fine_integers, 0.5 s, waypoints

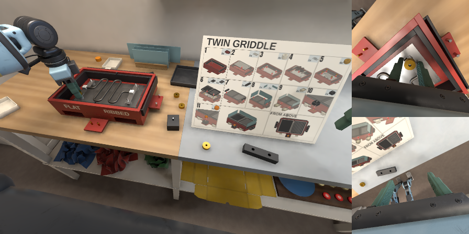R 426 -346 195, 0 0 -100, -25 -97 0, 80. L 548 459 76, -1 0 -100, 78 63 -1, 33. Base. Head 10 50. Camera 198 13 433, 63 11 -77, 17 -98 0
42624,-34555,19469,-31154,3932,-71,8021,54804,45881,7594,-13520,-28308,87,3336,0,0,0,1749,8756

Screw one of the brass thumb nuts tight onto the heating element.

42618,-34548,19507,-31146,4077,-16,8021,54784,45870,7557,3296,-31185,33,3336,6,17,1,1743,8758
